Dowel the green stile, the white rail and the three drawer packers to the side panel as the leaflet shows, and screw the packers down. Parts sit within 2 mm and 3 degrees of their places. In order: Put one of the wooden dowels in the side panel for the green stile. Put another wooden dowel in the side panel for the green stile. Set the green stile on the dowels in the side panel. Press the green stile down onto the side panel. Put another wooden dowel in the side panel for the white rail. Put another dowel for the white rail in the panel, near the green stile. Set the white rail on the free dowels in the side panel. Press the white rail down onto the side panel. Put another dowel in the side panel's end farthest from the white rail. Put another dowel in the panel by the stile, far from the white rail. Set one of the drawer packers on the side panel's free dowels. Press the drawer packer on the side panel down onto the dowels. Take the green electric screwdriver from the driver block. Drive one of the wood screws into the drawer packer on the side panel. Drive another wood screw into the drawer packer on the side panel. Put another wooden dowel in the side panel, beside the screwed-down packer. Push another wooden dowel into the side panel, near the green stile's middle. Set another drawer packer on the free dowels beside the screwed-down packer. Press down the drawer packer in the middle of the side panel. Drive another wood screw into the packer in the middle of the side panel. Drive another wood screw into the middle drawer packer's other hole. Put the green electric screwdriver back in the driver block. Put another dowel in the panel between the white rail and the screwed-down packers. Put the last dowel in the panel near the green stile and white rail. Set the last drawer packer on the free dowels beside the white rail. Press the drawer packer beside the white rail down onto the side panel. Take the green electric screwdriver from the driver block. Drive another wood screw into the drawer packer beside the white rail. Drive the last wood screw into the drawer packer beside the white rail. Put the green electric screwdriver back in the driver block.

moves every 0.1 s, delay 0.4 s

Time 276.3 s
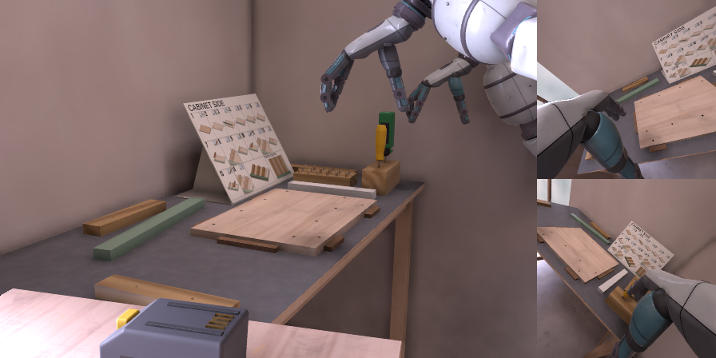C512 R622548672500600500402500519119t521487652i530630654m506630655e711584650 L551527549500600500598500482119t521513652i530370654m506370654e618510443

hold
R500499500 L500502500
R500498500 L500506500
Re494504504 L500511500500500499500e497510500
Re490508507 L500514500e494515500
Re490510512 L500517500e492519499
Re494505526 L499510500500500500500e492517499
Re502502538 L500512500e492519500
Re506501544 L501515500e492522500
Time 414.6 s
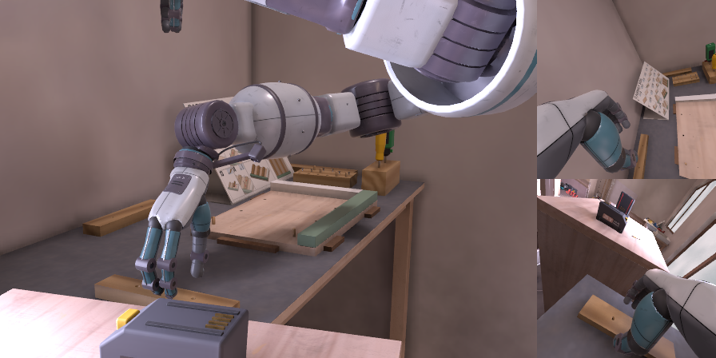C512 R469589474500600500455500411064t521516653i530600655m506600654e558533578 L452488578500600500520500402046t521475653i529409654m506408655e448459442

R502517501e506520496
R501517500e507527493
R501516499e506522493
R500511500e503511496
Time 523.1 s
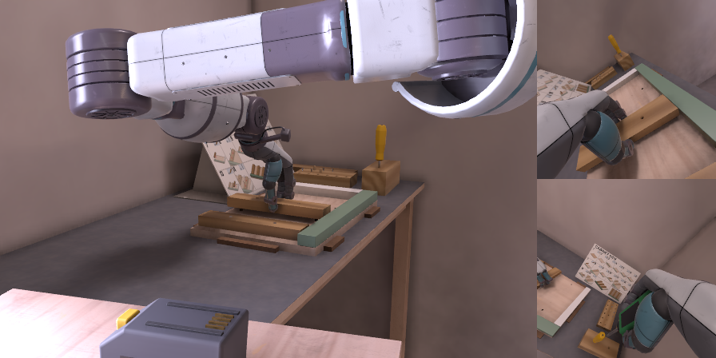C512 R589488674500600500411500545035t507527652i530578653m509587655e708465611 L506591593500600501457501410044t522455651i530391655m506391654e446512470

hold
L500505500
L500502500
hold
L500502499
hold
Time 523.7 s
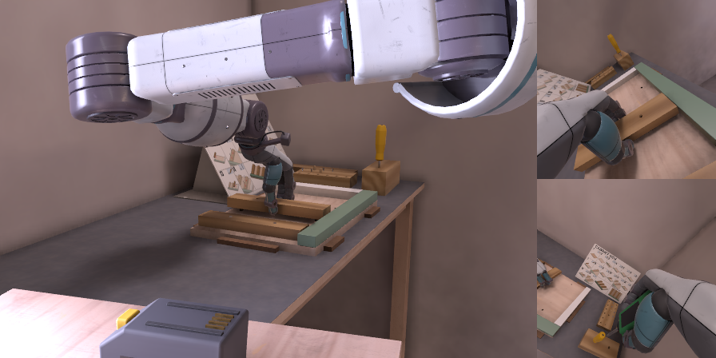C512 R589488674500600500411500545035t507527652i530578653m509587655e708465611 L506592593500600502457502410044t522455651i530391655m506391654e446513470

hold
Lt498510503i500500501m500483500
Lt498513504i499504502m500482500
Lt498516504i499508502m501482499
Lt499507501i499508502m500490499
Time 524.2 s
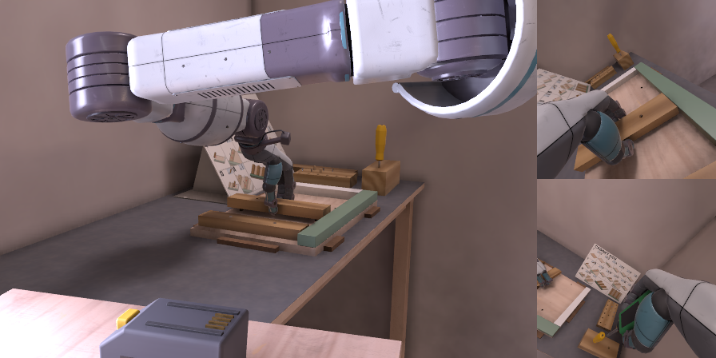C512 R589488674500600500411500545035t507527652i530578653m509587655e708465611 L506592593500600501457501410044t522455651i530391655m506391654e446513470

Rt510534491 Lt501497499i499506501m500499500
Lt501493499i500501501m500502501
Lt501494499i500495500m500504501
Li501490499m500502500
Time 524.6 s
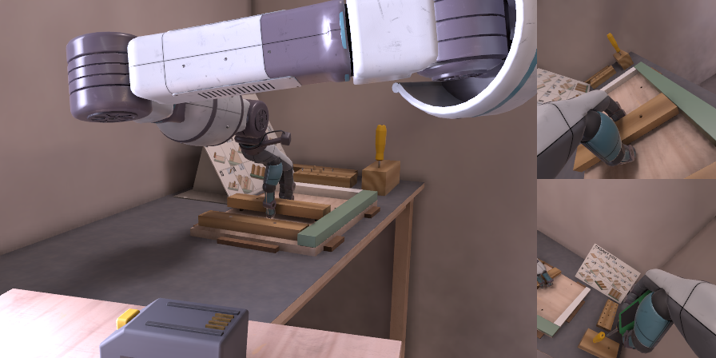C512 R589488674500600500411500545035t507527652i530578653m509587655e708465611 L507593593500600501457501410067t520469655i529391657m507372654e446513470

Li502484497
L500501500t500499500i502482495
Li501490497
Li499499500
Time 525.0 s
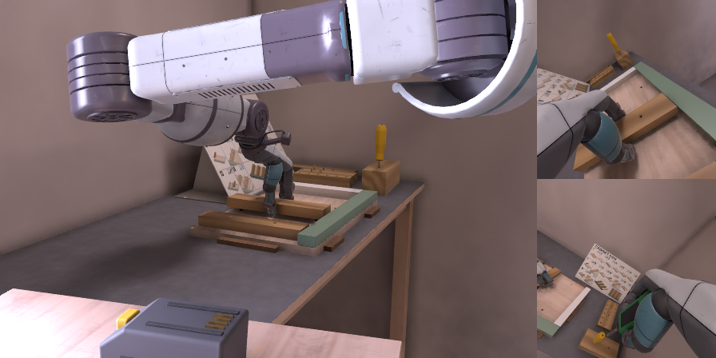C512 R589488674500600500411500545035t508527652i530578653m509587655e708465611 L506593593500600501457501410062t521463654i529387657m506373654e446513470

L500499500
L500497500i499500500
L500493499
L500484499
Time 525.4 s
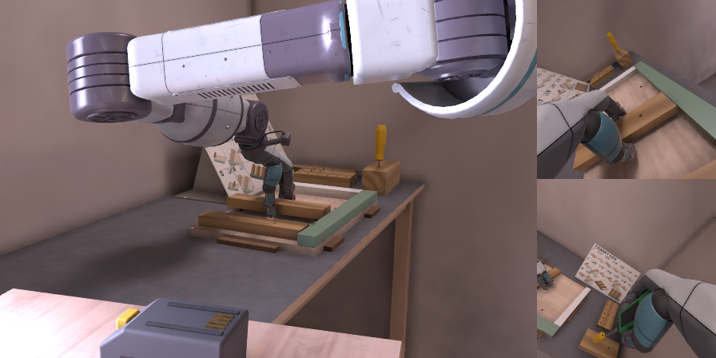C512 R589488674500600500411500545035t508527652i530578653m509587655e708465611 L506593593500600500457500410068t521462654i531373654m506373654e446513470

L500477500e498486498
L500482500
L500493500
hold
